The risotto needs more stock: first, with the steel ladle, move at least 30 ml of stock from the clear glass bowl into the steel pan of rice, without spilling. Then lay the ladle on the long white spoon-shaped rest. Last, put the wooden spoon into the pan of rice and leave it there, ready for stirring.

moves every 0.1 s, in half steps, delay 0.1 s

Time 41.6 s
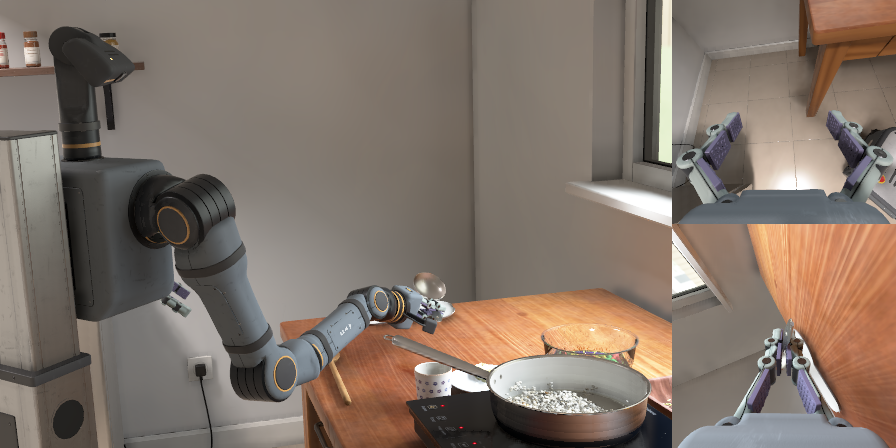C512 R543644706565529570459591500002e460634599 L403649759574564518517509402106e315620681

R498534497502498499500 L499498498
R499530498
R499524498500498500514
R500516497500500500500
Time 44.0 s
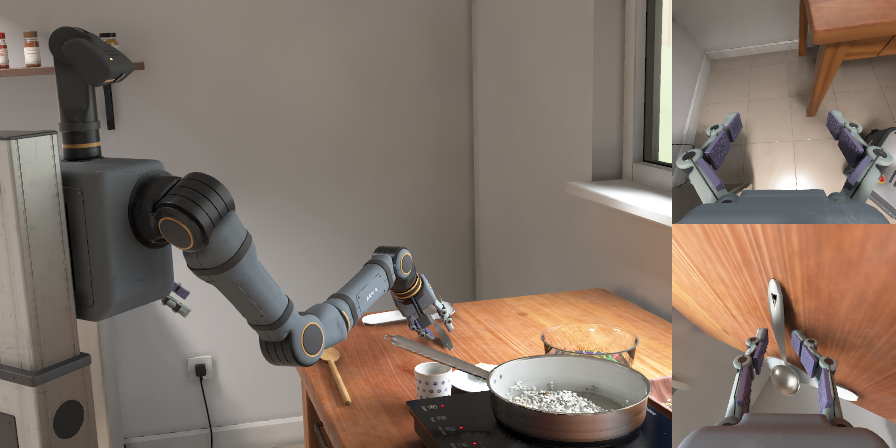C512 R542654705540579546410543503043e472625613 L403650759574564518517509402106e315620681

R501504477478510538500
R501504477475508537500
R501500477474506536500
R500500480474504536500
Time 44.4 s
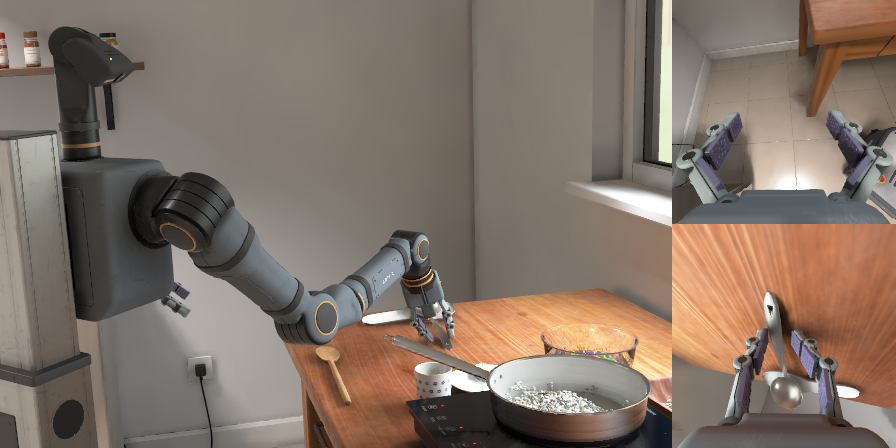C512 R542655702524591533403524504043e478618619 L403649759574564518517509402106e315620681

R500498483474504533500
R501498487477504529500
R500498493479502525500
R499498496
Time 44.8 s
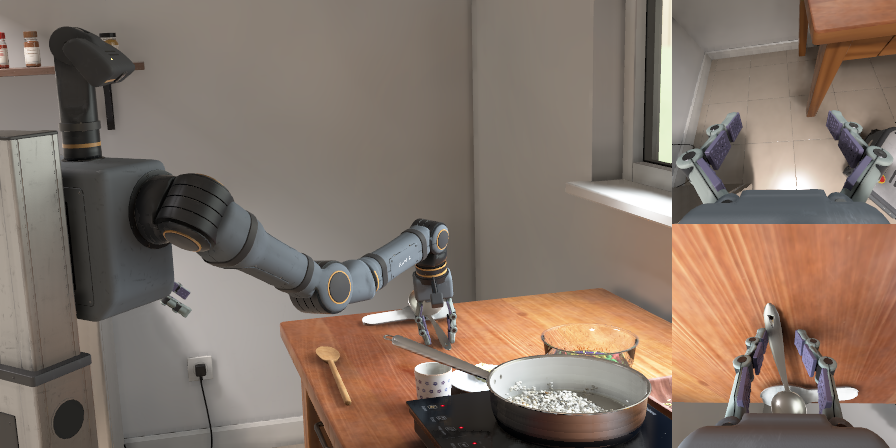C512 R543655700506598519400506504044e484606627 L403650759574564518517509402106e315620681

R498498497494500509500
hold
hold
hold
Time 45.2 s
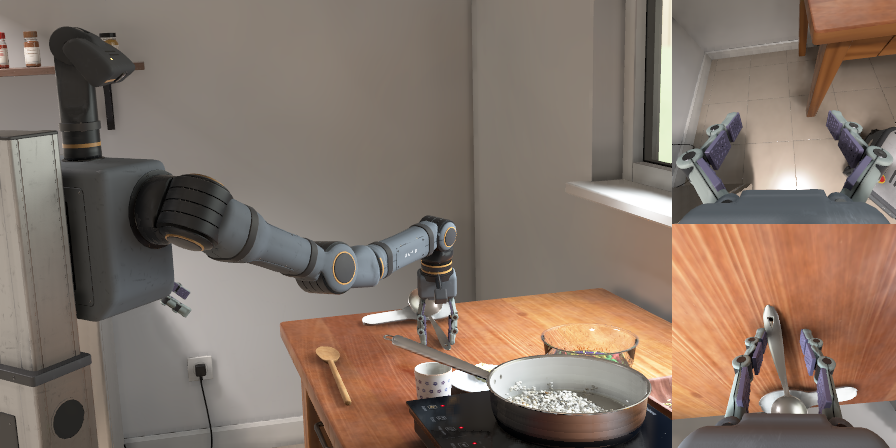C512 R542655700500599514400500504045e487598631 L403649759574564518517509402106e315620681

R508496494500490500500
R515496490499482498497
R521498488499476498500
R518502487500476500500
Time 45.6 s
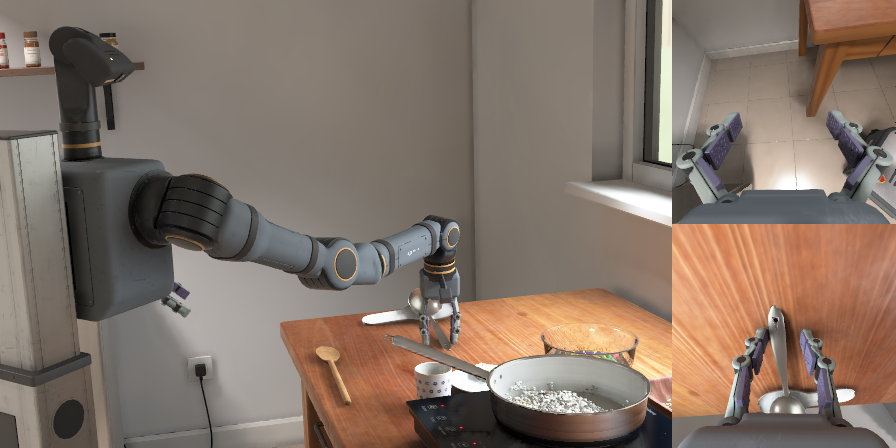C512 R544655699500599514400500498045e488597632 L403650759574564518517509402106e315620681

R512502489500482500500
hold
hold
R499502496500500500460
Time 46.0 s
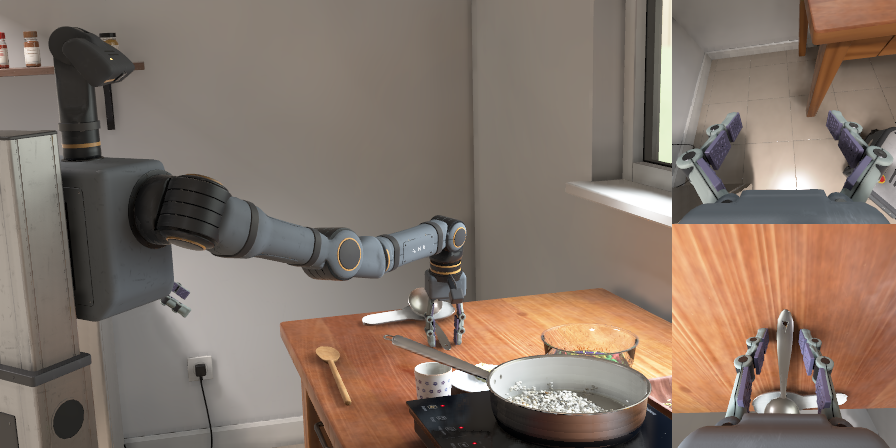C512 R546655698498599514401500489042e489593632 L403649759574564518517509402106e315620681

R499502496500500500490
R499502496500500500462
hold
hold
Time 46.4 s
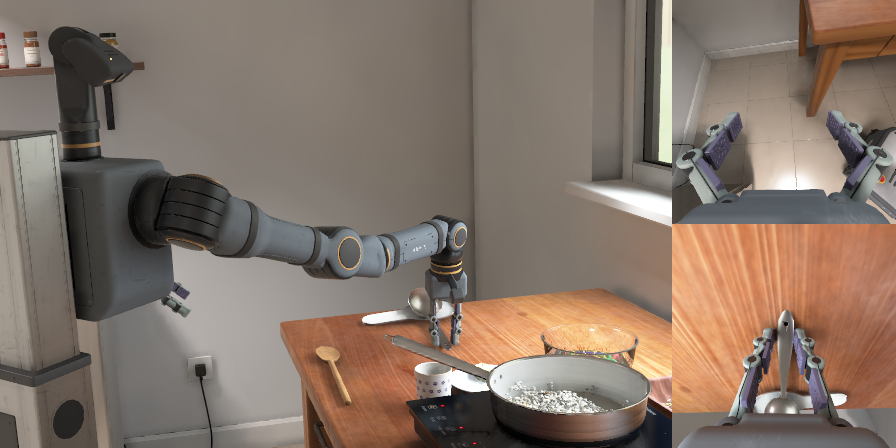C512 R546655698498599514401500489024e490592633 L403649759574564518517509402106e315620681

hold
hold
hold
hold
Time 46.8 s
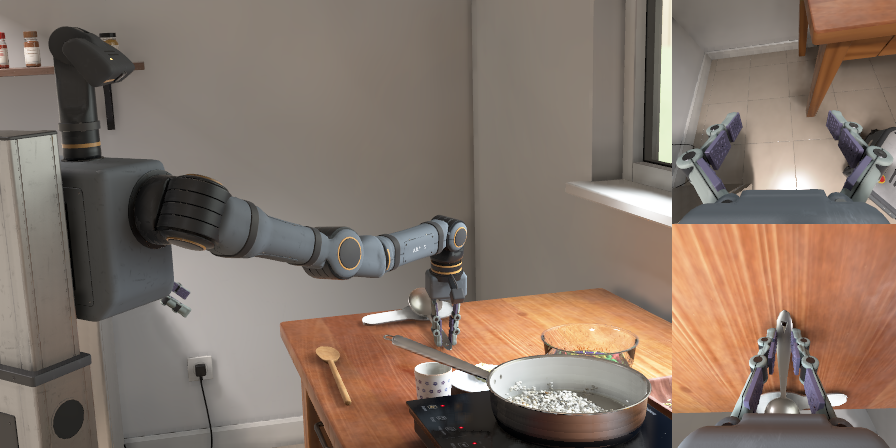C512 R546655698498599514401500489017e490592633 L403649759574564518517509402106e315620681

hold
R485492493493510500500
R470484492486518500500
R451482493485530503500
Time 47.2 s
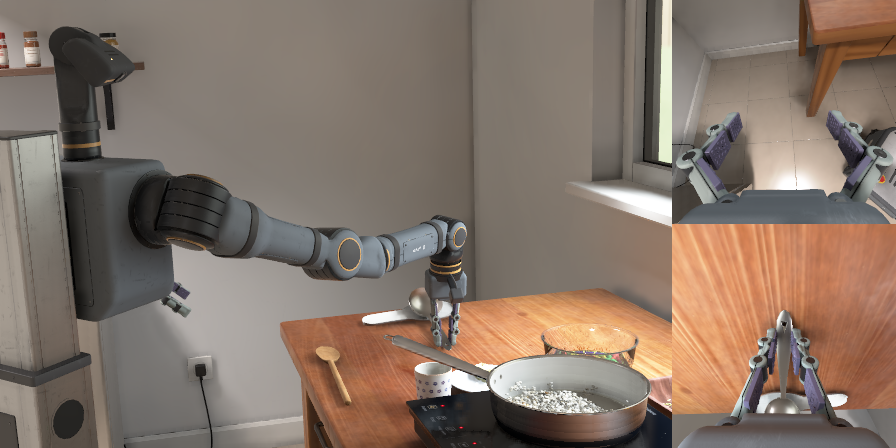C512 R546655697499599512400500491017e489593632 L403650759574564518517509402106e315620681

R436484497489538505500
R427492501495544506500
R426496506499546506500
R426498514500546507500
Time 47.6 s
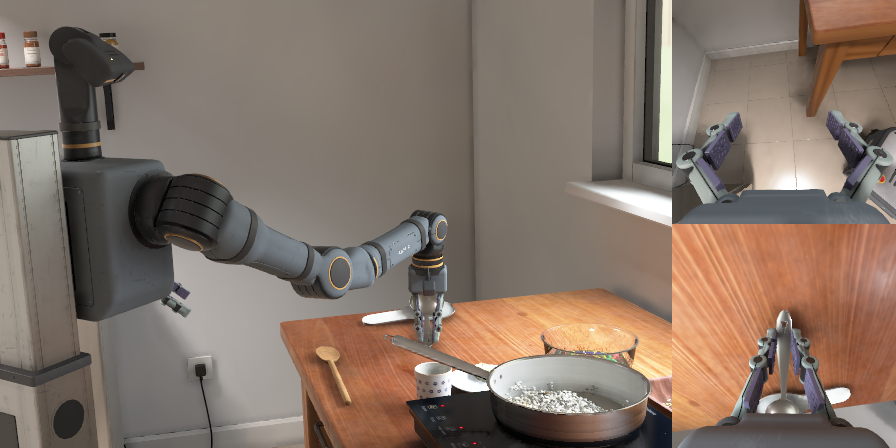C512 R536653697499600507401498513017e485601632 L403649759574564518517509402106e315620681

R427498518503546508500
R429498524503546508500
R430498526503546508500
R433498531503544508500
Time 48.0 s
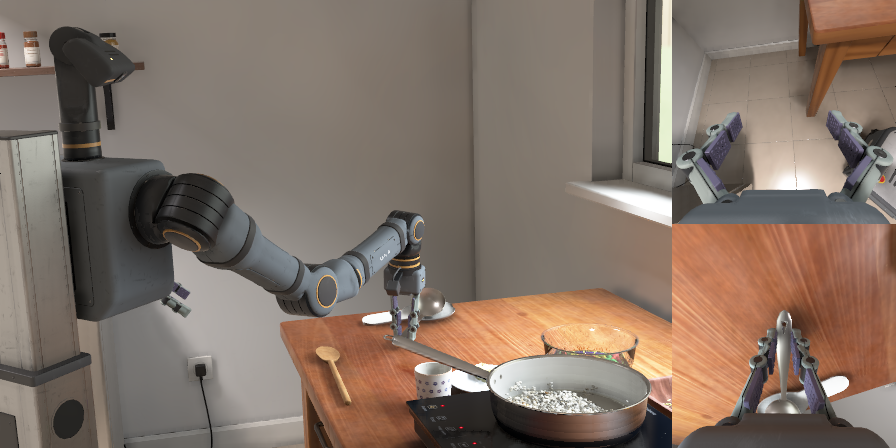C512 R524653701497600508408494539017e478608631 L403650759574564518517509402106e315620681

R435498537503544508500
R439498541503546508500
R441498545505546507500
R445498547503546505500
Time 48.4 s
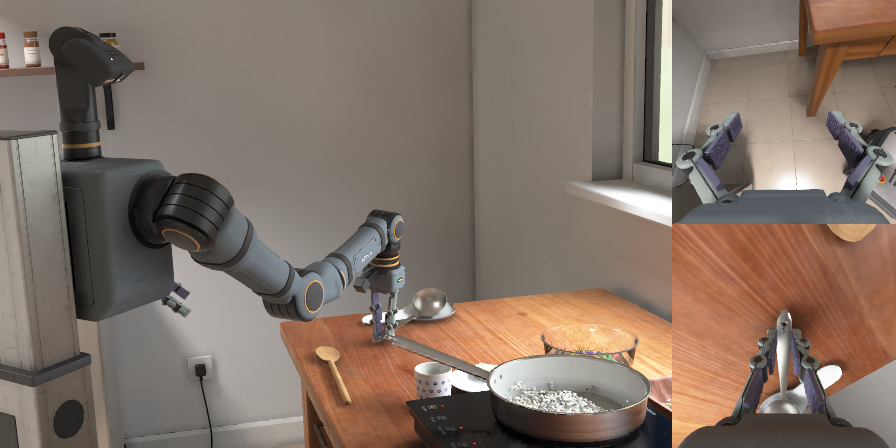C512 R513653707496599511422490562017e472611634 L403649759574564518517509402106e315620681

R447498550505544504500
R452496554505546504500
R455496557506546505500
R460496561506546505500
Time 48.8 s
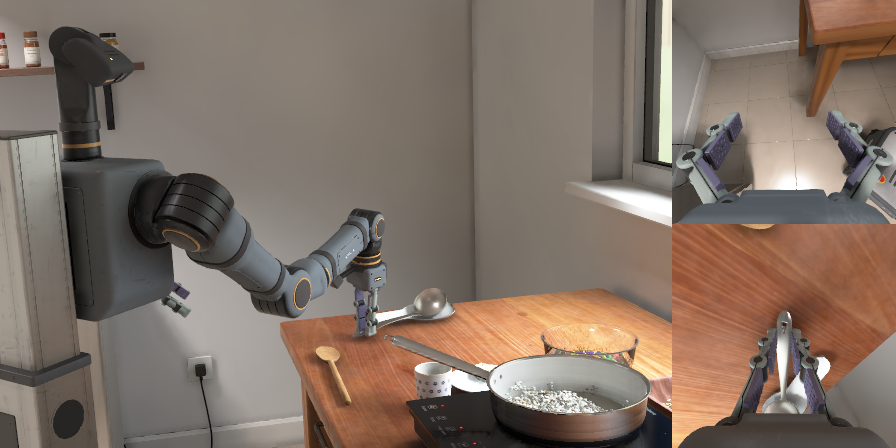C512 R505653716497599514441487580017e466610638 L403650759574564518517509402106e315620681

R464496563506546505500
R468498565507544503500
R473500566507544500500
R480510558510538493500
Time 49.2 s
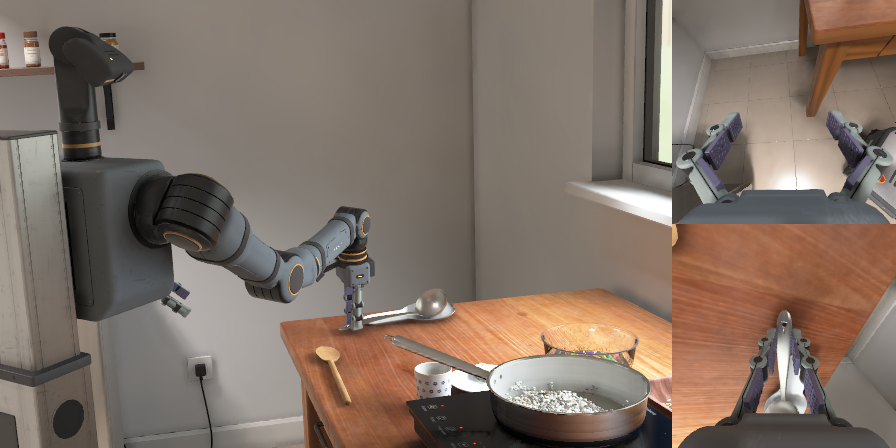C512 R499653727499599517465484592017e463604644 L403650759574564518517509402106e315620681

R488520545511530487500
R494518526508518487500
hold
hold
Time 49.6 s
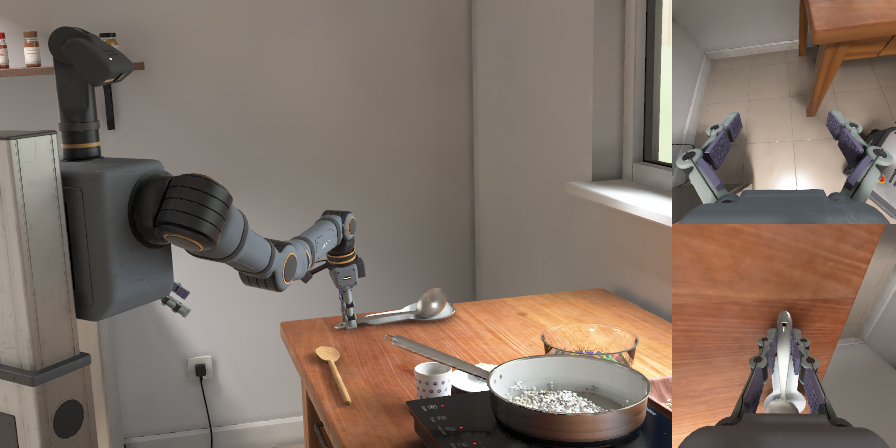C512 R497655734508598520480482596017e460600648 L402649759574564518517509402106e315620681

hold
hold
R500508497503498500519
hold
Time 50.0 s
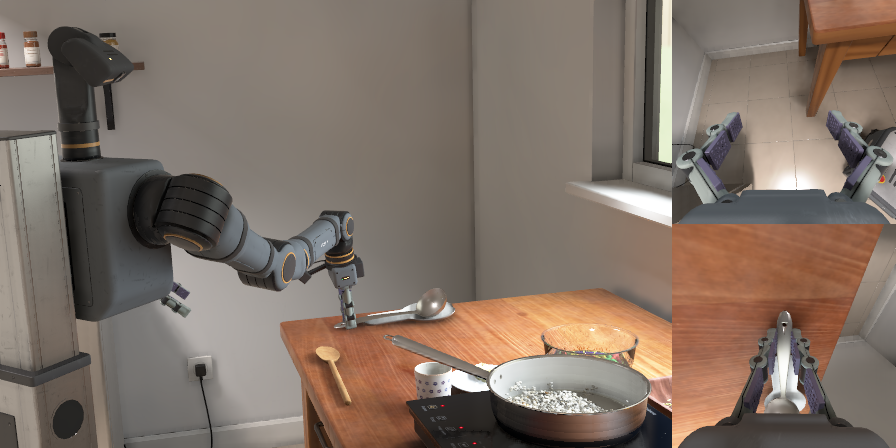C512 R497655735509597520480482596017e460600648 L402649759574564518517509402106e315620681

R500508497
hold
hold
hold
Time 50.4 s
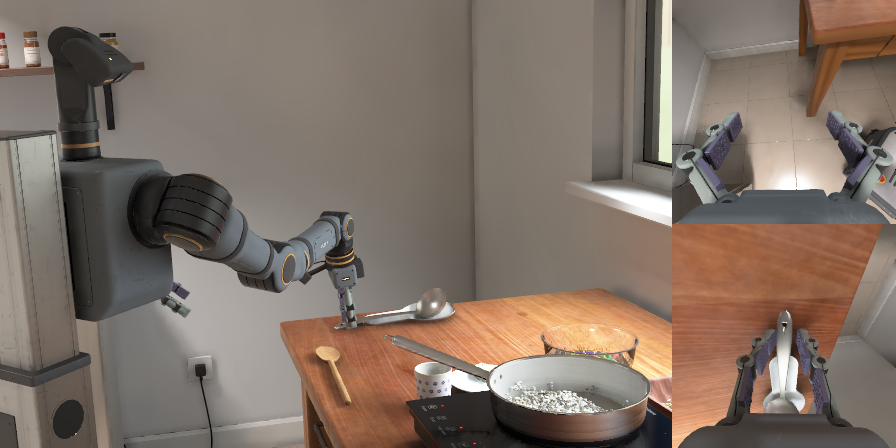C512 R497655735509597521480481596035e460600648 L402650759574564518517509402106e315620681

hold
hold
R500504497 L500496497
R500498497e503490500 L500492497e503496500
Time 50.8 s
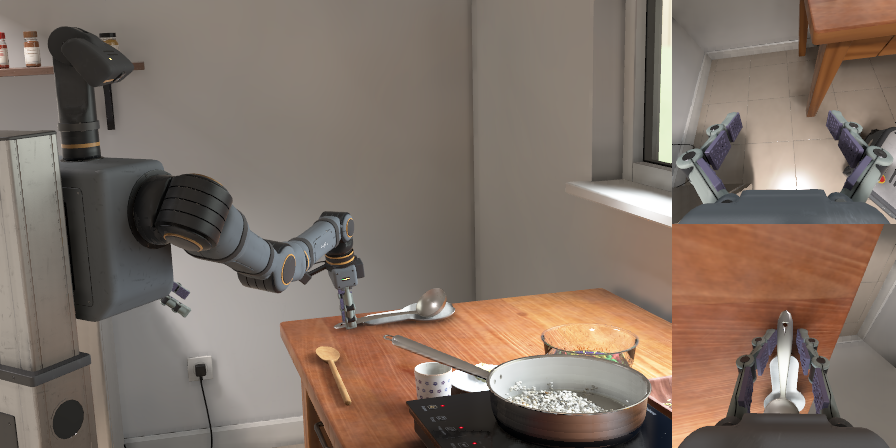C512 R497655735509597521480481596035e460600648 L403649759574564518517509402106e315620681

R500488497500500500500e503480500 L500482497e503486500
R500476497e503470500 L502472499e504476502
R501462494e503460500 L500460497e506464501
R500450493e503450500 L499450496e506456501
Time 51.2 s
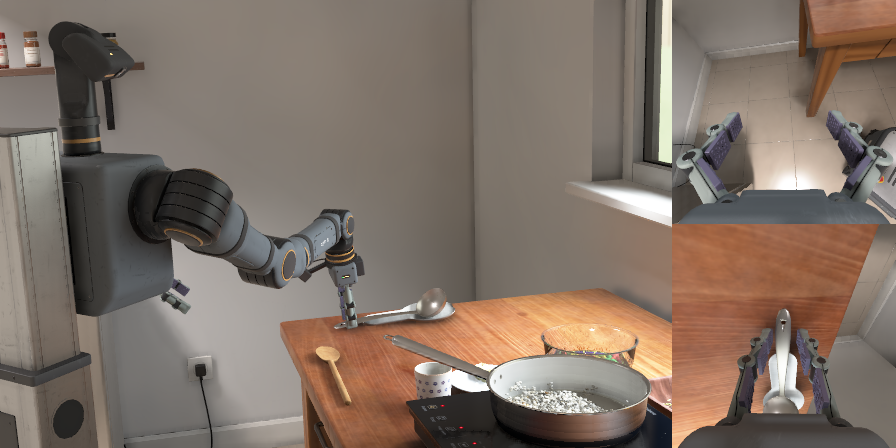C512 R497653735509597521480481596036e460598648 L403647759574564518517509402106e315618681

R499442496e503442500 L499442496e504448502
R499434496e502438503 L500434497e502444503
R500430497e502436503 L499430498e502442506
R500434497e502438503 L499434498e502444503
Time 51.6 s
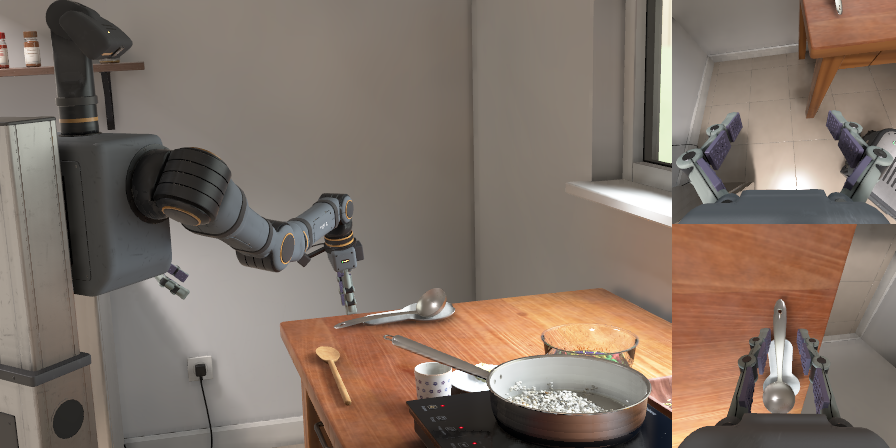C512 R497644735509597521480481596036e460590648 L403637759574564518517509402106e314610681

R499440496e504440502 L500440497e504446502
R499444496e504440502 L500444497e506448501
R499444496e504438502 L500442497e506448501
R499442496e504438502 L500442497e506446501
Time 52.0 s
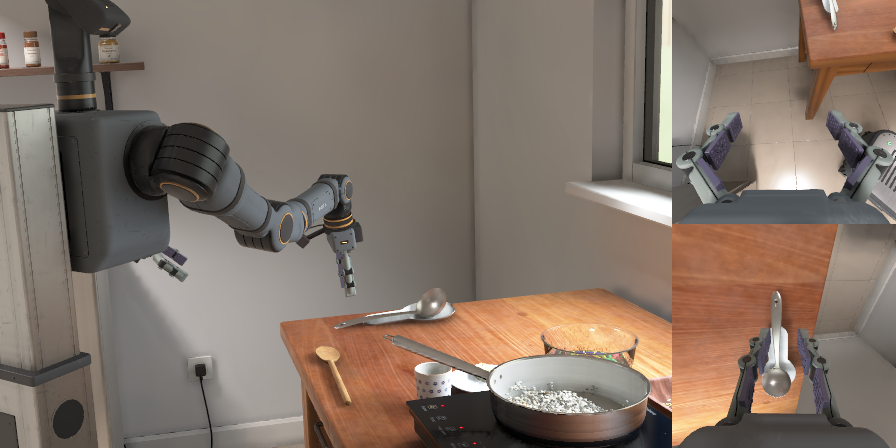C512 R497634735509597521480481596036e459581648 L403627759574564518517509402106e314600682

R499440496e504436502 L500440497e506446501
R499438496e504436502 L500440497e506446501
R499438496e504436502 L500438497e504444502
R500442497e504436502 L500440497e506446501
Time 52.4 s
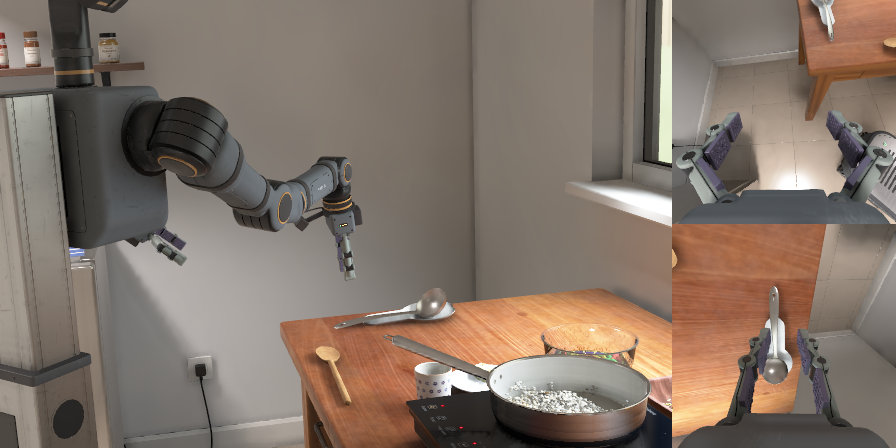C512 R497624735509597521480481596036e459572647 L403618759574564518517509402106e314590682

R500442497e504436502 L500440497e504446502
R500444497e504438502 L500442497e506448501
R501444494e504440502 L500444497e506448501
R501442494e504438502 L500442497e506448501
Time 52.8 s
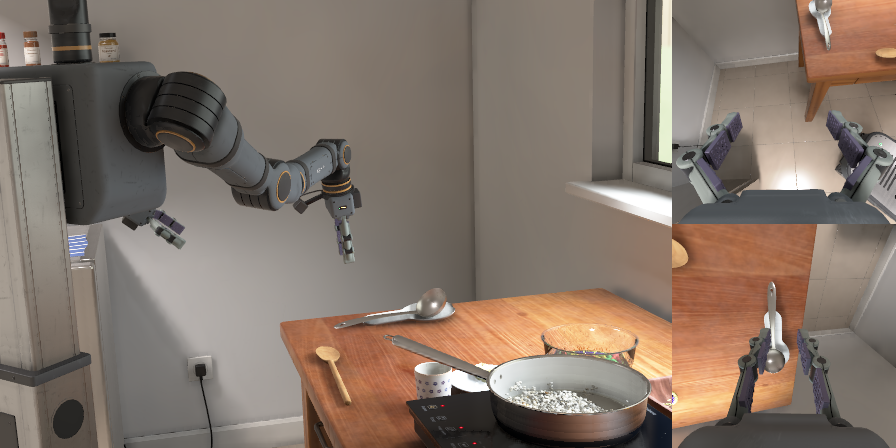C512 R497615735509597521480481596036e459562648 L403608759574564518517509402106e314581682

R499440496e504438502 L500442497e506446501
R499438496e502436503 L500440497e504446502
R499440496e502436503 L499440496e504446502
R499442496e504436502 L499440496e504446502
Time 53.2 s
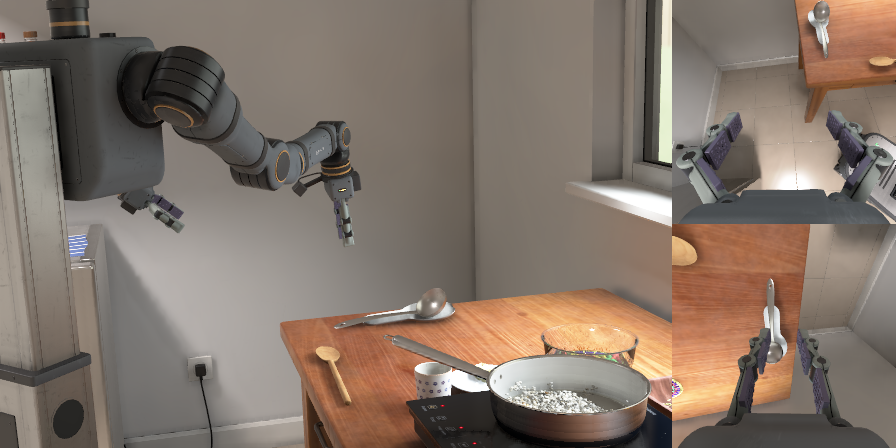C512 R497605735509597521480481596036e459553647 L403599759574564518517509402106e314572682

R499442496e504436502 L499442496e506446501
R499440496e504436502 L500440497e507446503
R499440496e504436502 L500440497e507446503
R499442496e504436502 L500440497e507446503
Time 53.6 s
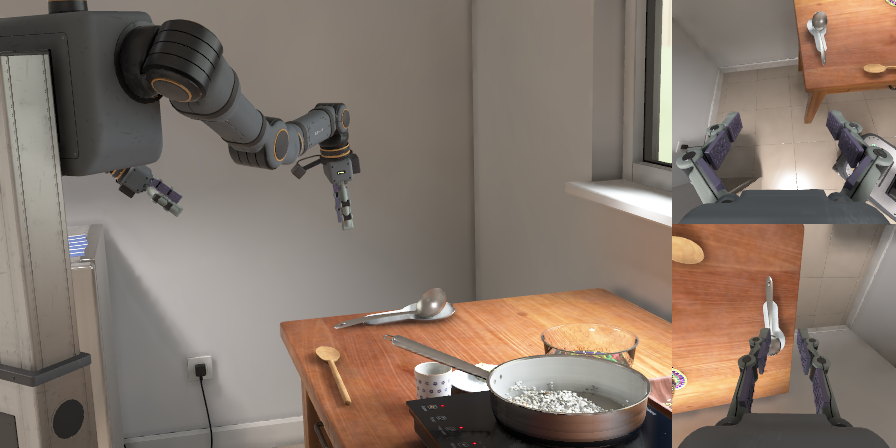C512 R497596735509597521480481596036e459544647 L403589759574564518517509402106e314562681

R499442496e505436504 L500440497e506446501
R499442496e505436504 L500442497e506446501
R499442496e505436504 L500442497e506446501
R501444494e505436504 L500446497e507448500
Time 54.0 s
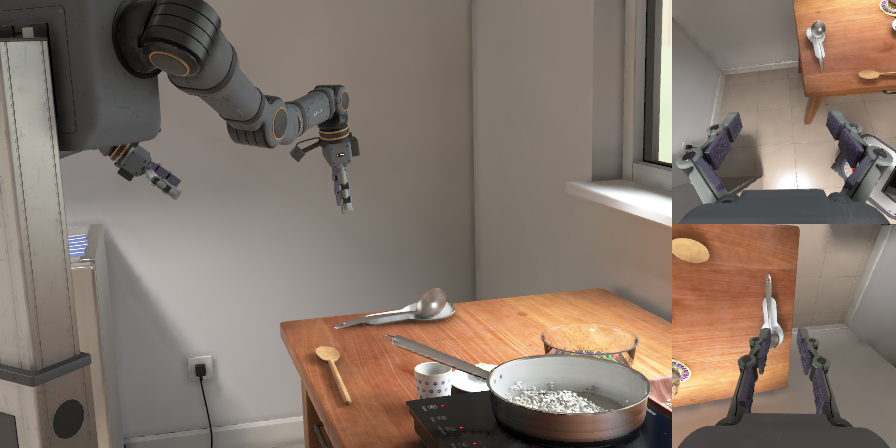C512 R497586735509597521480481596036e459534647 L403580759574564518517509402106e314553682

R501450494e505436504 L499450496e509450499
R501458494e505442504 L499460496e509456499
R499470496e505456504 L499468496e509468499
R499480496 L500480497
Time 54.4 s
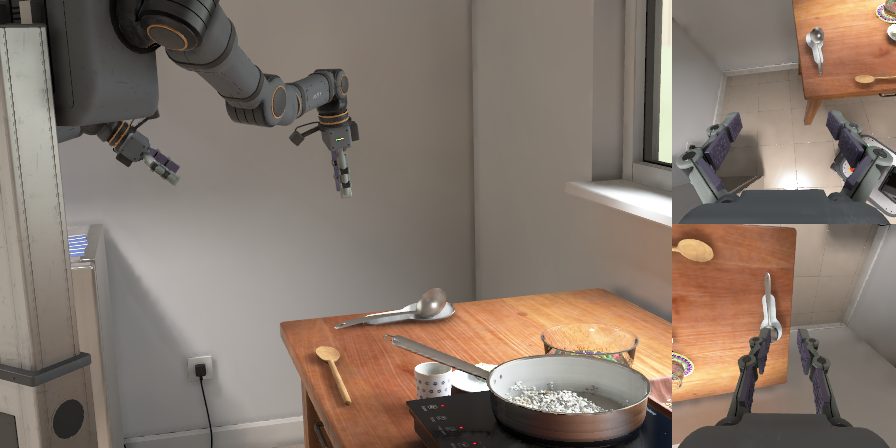C512 R497579735509597521480481596036e459525647 L403572759574564518517509402106e314544681

hold
hold
hold
hold
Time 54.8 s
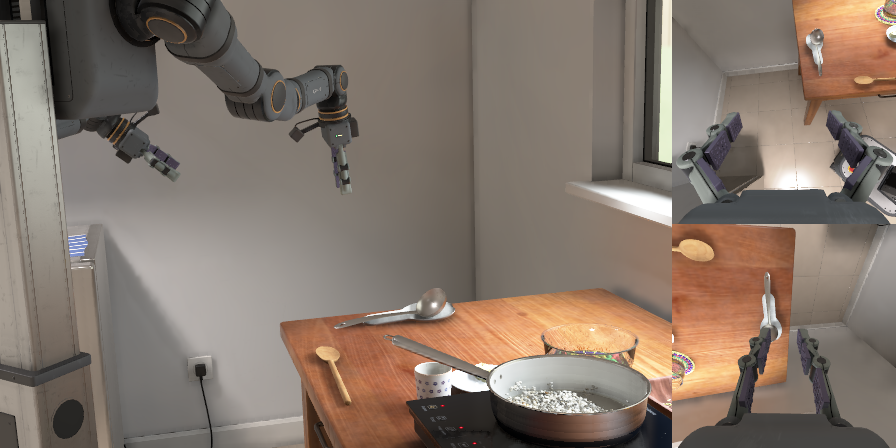C512 R497577735509597521480481596036e459522647 L403571759574564518517509402106e315541681

hold
R503508483501506504500 L499496496
R504524468503512510500
R509546444504522517500
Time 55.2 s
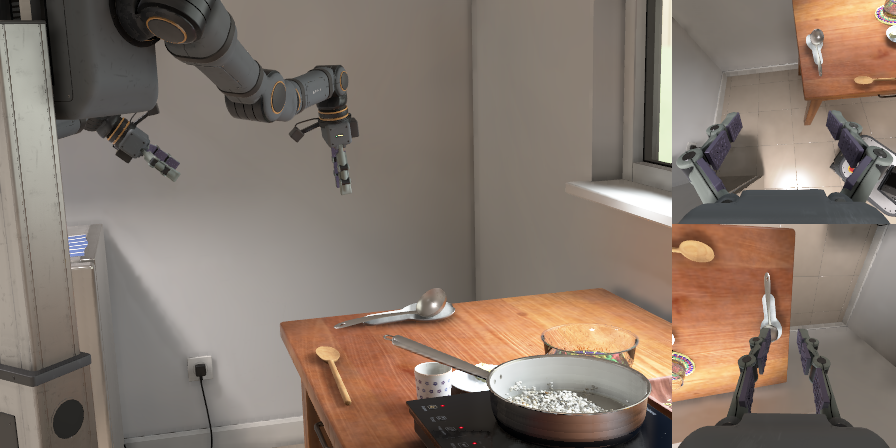C512 R497578734508597521481481596036e459523647 L403571759574564518517509402106e315541681

R511560426508530521503
R510568411509536526500
R507570404510540527505
R503570402510540527500
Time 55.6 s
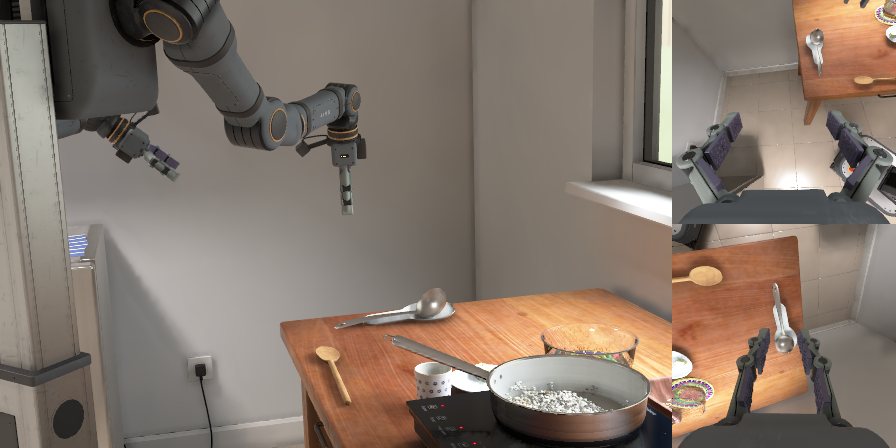C512 R498588723500597525501475597041e460534638 L403571759574564518517509402106e314541681

R502570400510540527500
R502570400510540527500
R501568398510542527503
R500566397511542526500
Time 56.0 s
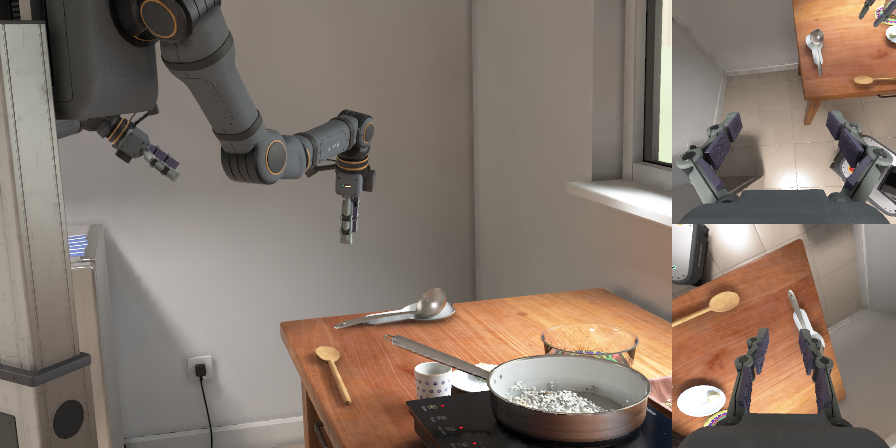C512 R499600707491595531527472592042e459547622 L402571759574564518517509402106e314541681

R498564394511542526500
R498562394511540526500
R496560392511540526500
R494558391509540526500
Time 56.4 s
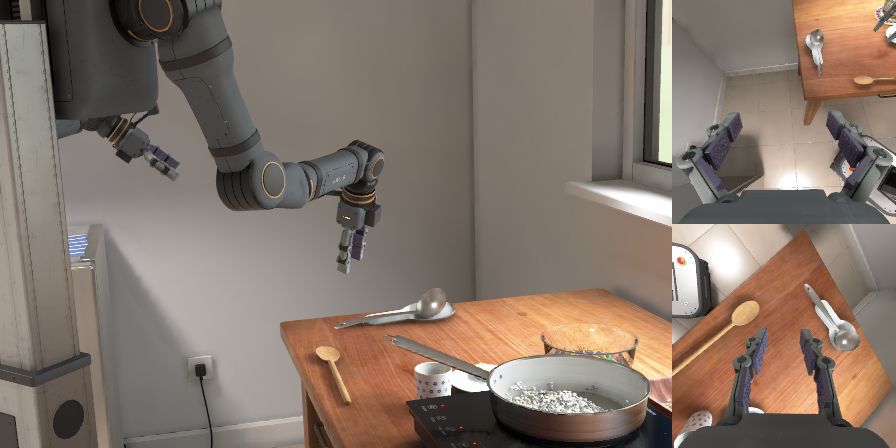C512 R499611690486591540552472581044e460555603 L403571759574564518517509402106e315541681

R492556390509542526500
R491554391509542526500
R490552389509542526500
R490548389509542526500
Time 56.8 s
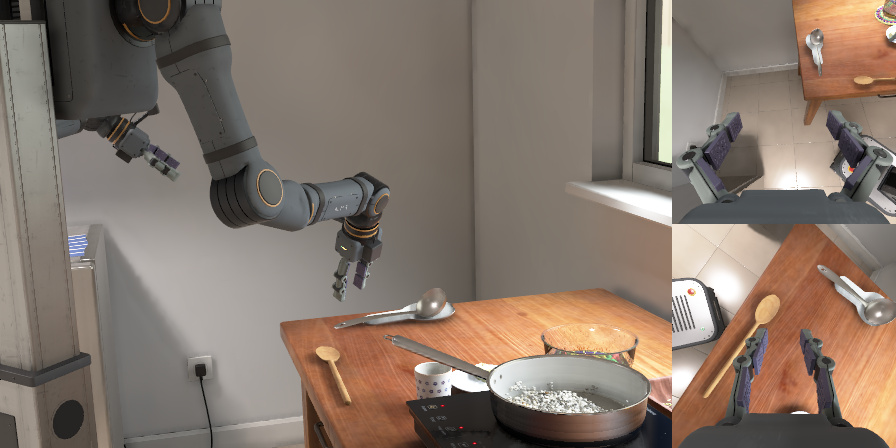C512 R497620672484586548574478564044e460557582 L403571759574564518517509402106e315541681

R489548388509542526500
R487544389510542525500
R487544389507542524500
R487542389507542524500
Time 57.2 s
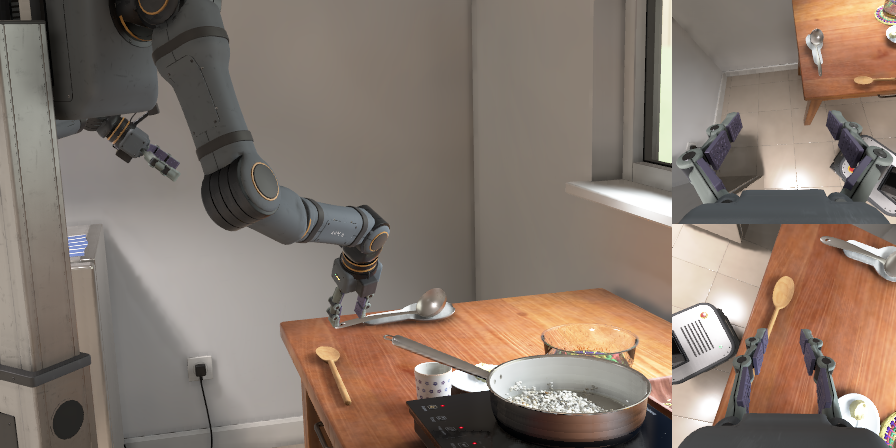C512 R496628654484581557589487543044e460553563 L403571759574564518517509402106e315541681

R485540393506542523500
R486534409506536518500
R489524429504528512500
R494514457
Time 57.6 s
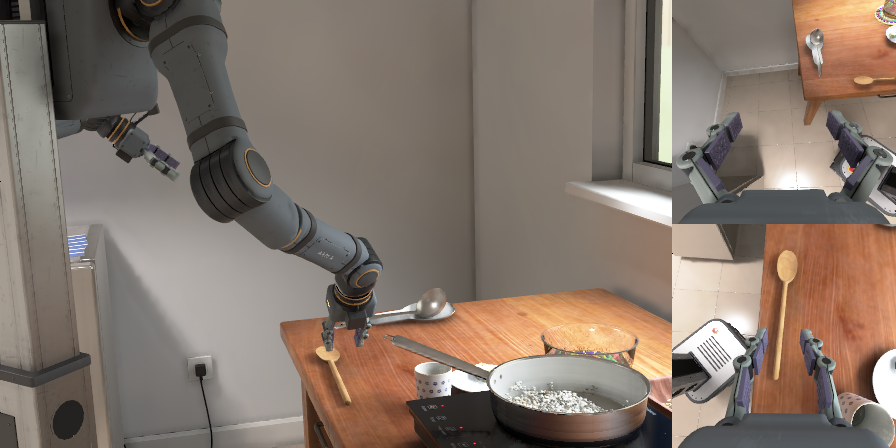C512 R494635637488577563598498521044e458547549 L403571759574564518517509402106e315542681

hold
hold
hold
hold
